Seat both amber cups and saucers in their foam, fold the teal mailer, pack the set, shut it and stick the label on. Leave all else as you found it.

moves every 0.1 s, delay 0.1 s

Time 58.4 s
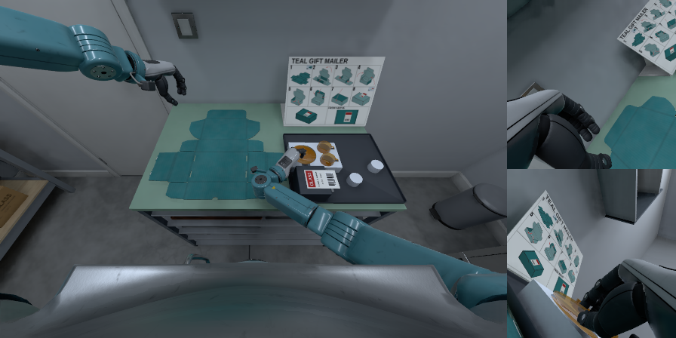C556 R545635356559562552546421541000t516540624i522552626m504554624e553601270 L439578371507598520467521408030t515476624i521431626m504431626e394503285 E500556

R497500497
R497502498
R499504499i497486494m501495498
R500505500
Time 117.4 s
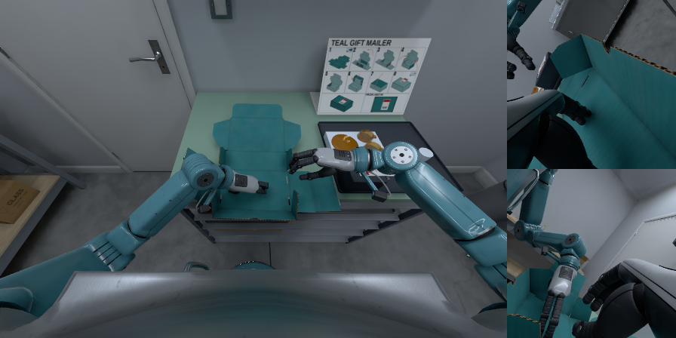C556 R531600316436576505426436523029t515525624i521569626m504569625e614585249 L494631316500595530400501500096t515510623i521394624m504397625e417603260 E500556

R501500514488510510500m500503500 Li503497498
R501502513487510511500t500495500i500505500m500505500 Li502497498
R501502513488510511500i500503500m500503500 Lt504495500i502497498
R502503513488510511500t500495500i500505500m500505500 Li502497498m501506501
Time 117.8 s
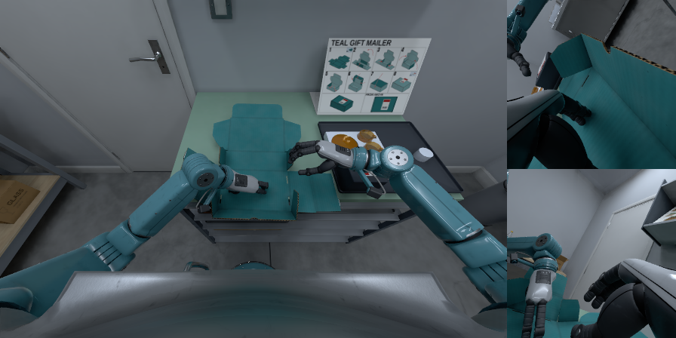C556 R531599321425566503442432544038t515520624i521574626m504574625e611589247 L494631316500595530400501499096t515510623i522393624m504397625e417603260 E500556

R502504513487510511500i500503500m500502500 Li502497498
R501504514487510511500t500495500i500505500m500505500e495505495 Li502498498
R501504514488510510500i500503500m500503500 Lt504493502i502498498
R501504513488510510500t500495500i500505500m500505500 Lt505494501i502498498
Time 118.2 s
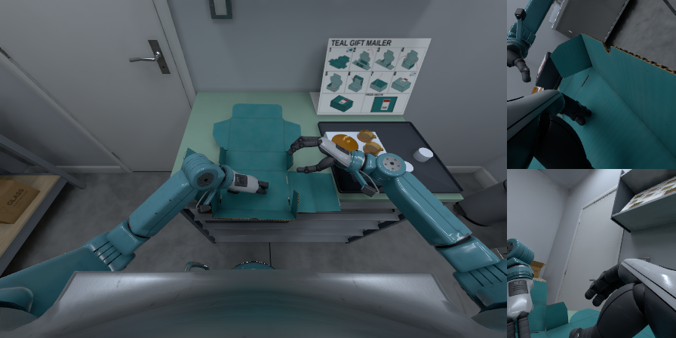C556 R531600326416554503460434564048t515516624i521578626m504579625e608592245 L494631316500595530400501499096t515511622i522394624m504398625e417603260 E500556

R501505513488510511500i500503500m500502500 Lt504493502i502497498
R501504513488510511500t500495500i500505500m500505500 Li502497498
R501504511489509509500 Li501497498
R501502507494505505500 Lt504493501i501497497
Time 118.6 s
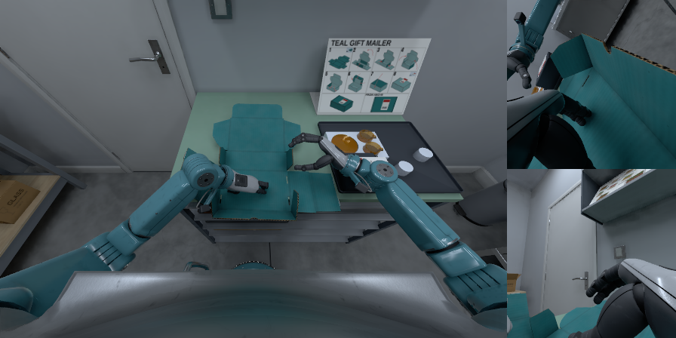C556 R532601330409542507480442579057t515511624i521583626m504583625e605595243 L494631316501595530400501499096t515512622i522394624m504398625e417603260 E500556

Li501496497m501504500
hold
Li501500500
Li501502502
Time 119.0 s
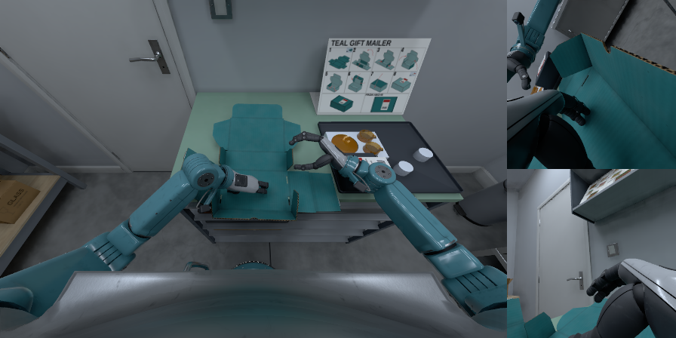C556 R532601331409540508481443580059t514510624i521584626m504584625e605595243 L494631316500595530400500499096t515511622i522391621m504398625e417603260 E500556

Li501504502
Li501505503
Li501506503m501503501
Li501507503
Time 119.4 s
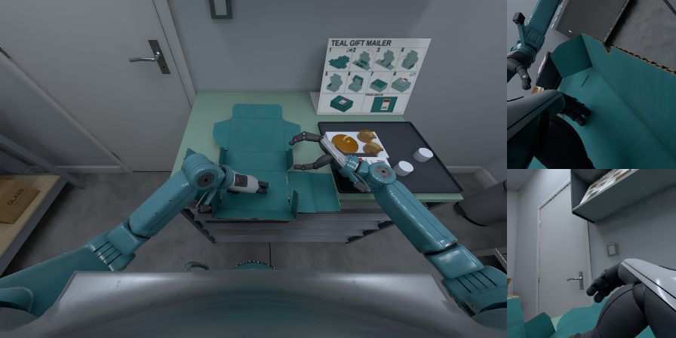C556 R532601331409541508481443580059t514510624i521584626m504584625e605595243 L494631316500595530400501499096t515511622i521392623m504399625e417603260 E500556

Li501508503
R499501502499500500500t501499500 Lt504493502i501509503m501502501
R499501504494501502500 Li501509503m501501501
R499502508487503505500i500501500m500501500 Li501510503
R498502510483504506500t500499500 L496516500m501499501
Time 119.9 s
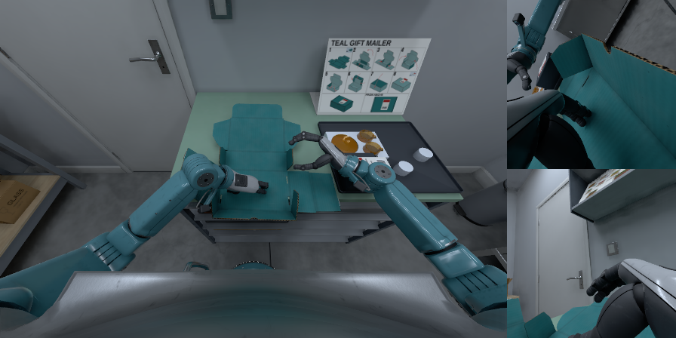C556 R531601332408539507483447583060t515509624i521584626m504584625e606594244 L494631316501595530400501499096t515512622i521394624m504401626e417603259 E500556

R498502510482504506500 Li500510503
R498501510482503507500 Li500511503m502497500
R498502510481503507500t500499500i500501500m500501500 Li500512503
R498502511481504506500 Lm502496500
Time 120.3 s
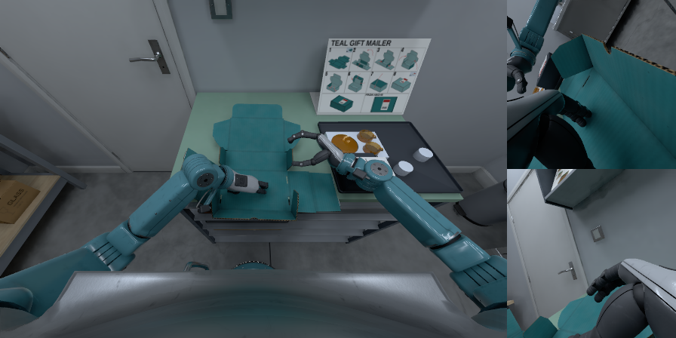C556 R530601335405531502492469595061t515509624i521585626m504585625e609590249 L494631316501595530400502499096t515512622i521395624m504401626e417603259 E500556

R499502511482504506500t500499500i500501500e512483515 Li500513503m501496500
R499502510482504506500
R498502510482504506500t500499500i500501500m500501500 Li501514504m501496500
R498502510482503507500 Li501515504
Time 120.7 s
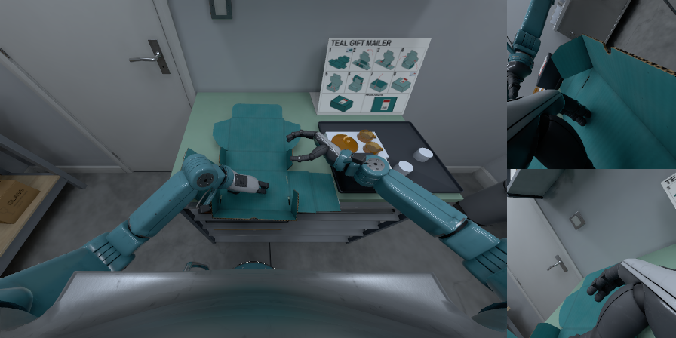C556 R530601339403522500499495600063t515508624i521586626m504586625e614582255 L494631316502595530400502500096t515512622i521395624m505399626e417603259 E500556

R498502510482503507500t500499500 Lm500497500
R498502509482504506500t500499500 Li501515504
R498502509482504506500i500501500m500501500 Li501516503m500497499
R498503509482503506500t500499500
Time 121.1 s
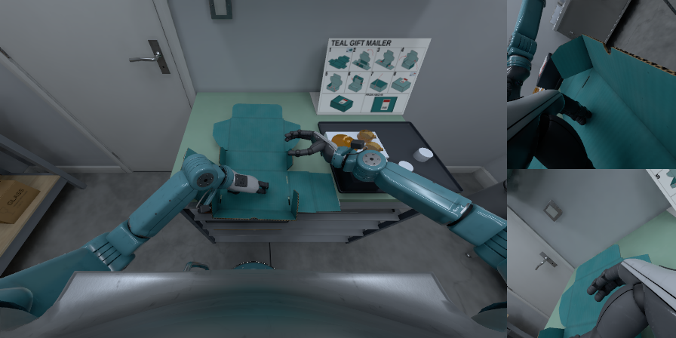C556 R529601342401513501503521598064t515507624i521586626m504587625e616576262 L494631316501595530400502500096t515512622i521396625m505397626e417603259 E500556

R499505508482503506500 Lm500500499
R499517509487503504500 Li501517504m499502500
R499531510494502502500t500498500i500502500m500502500
R499531503t500497500 Li501518504
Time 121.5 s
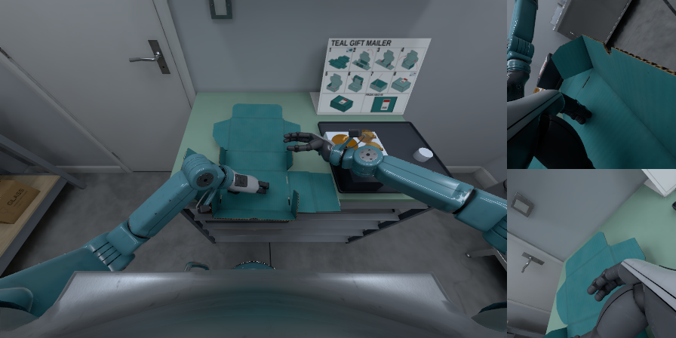C556 R528606346400505503505542591066t515507624i521587626m504587625e614576265 L494631316502595530400502500096t515513622i521396625m504396625e417603259 E500556

R499519494t500498500
R499504487t500496500i500504500m500504500 Li502518504
R500495484t500498500i500502500m500502500 Li502519504
R500490482t500494500i500506500m500506500
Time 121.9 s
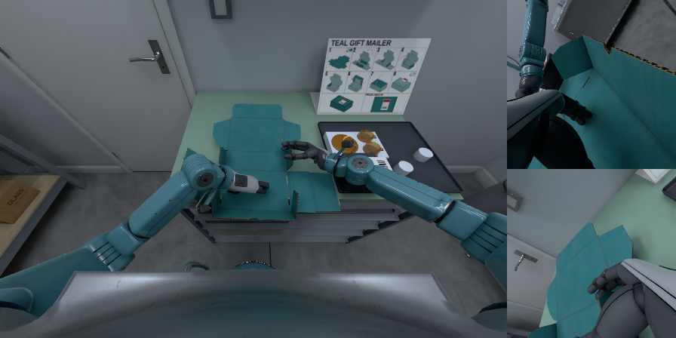C556 R528611342400505503505542591072t515503624i521590626m504591625e614578261 L494631316502595530400502500096t515513622i521396625m504397625e417603259 E500556

R499490481t500498500i500502500m500502500
R498491479t500493500i500506500m499507500 Li502519504
R498492478t500498500i500502500m499503500 Li502520504
R498494477t500493500i500507500m499508500
